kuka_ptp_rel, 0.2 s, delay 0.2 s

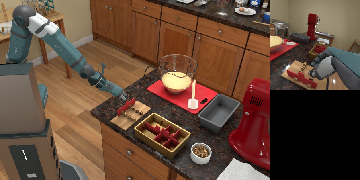R joints 105 12 129 -11 41, -39 -521 1032, 30 -40 -86, -72 -69 7, 14, tips 15 32 125, 21 61 126, 4 61 125. Torso joints 642. Base. Camera -1150 -483 1915, 80 -7 -60, -8 -100 1

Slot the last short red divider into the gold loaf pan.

PTP_REL {A1 -0.38, A2 -0.12, A3 0.15, A4 -0.08, A5 0.12}
GRIP(14.5)
SET_base({forward -0.5, left 0.0, turn_left 0.02})
